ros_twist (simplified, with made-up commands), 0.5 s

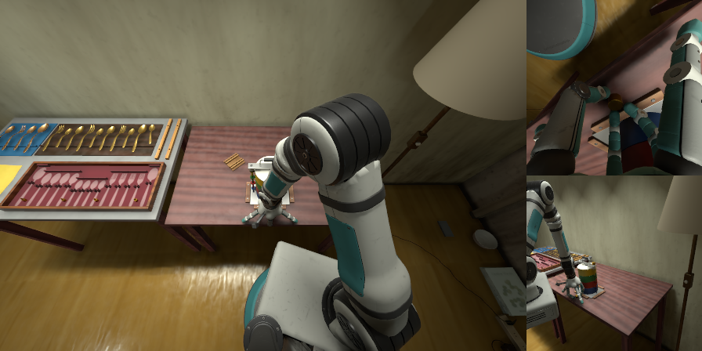R 330 291 20, 10 3 -99, 94 32 11, 31, tips 0 -24 146, 111 -36 131, 14 19 146, -13 19 146, -113 -36 129. Base. Camera 7 211 847, 51 17 -84, 32 -95 0

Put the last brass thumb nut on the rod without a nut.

twist: {linear: {x: 0.001, y: 0.001, z: -0.001}, angular: {x: 0.00, y: 0.00, z: 0.00}}
gripper: {position: 0.020}
thumb: {thumb_x: 0.000, thumb_y: 0.012, thumb_z: 0.001}
index: {index_x: 0.000, index_y: 0.000, index_z: 0.000}
middle: {middle_x: -0.007, middle_y: -0.010, middle_z: 0.001}
ring: {ring_x: 0.007, ring_y: -0.012, ring_z: 0.001}
little: {little_x: 0.000, little_y: 0.000, little_z: 0.000}
cmd_vel: {linear: {x: 0.000, y: 0.000}, angular: {z: 0.000}}
